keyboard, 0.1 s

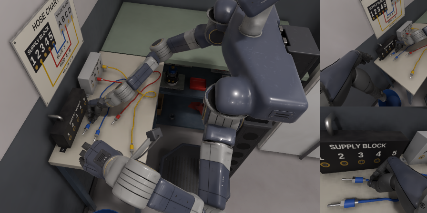R -273 894 601, -29 86 -41, -82 0 58, 0, tips 17 39 125, 16 56 127, 6 43 74, -10 40 66, -21 39 59. L -106 585 267, 1 96 28, 84 14 -52, 96, tips 15 12 123, 21 -106 124, 4 -106 125, -13 -107 122, -28 -104 102. Base. Camera 909, 4 79 61, 100 -5 0

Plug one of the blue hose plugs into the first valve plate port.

R> thumb 2 10 -5 index 2 -10 -5 middle 1 0 -1 ring 0 0 -2
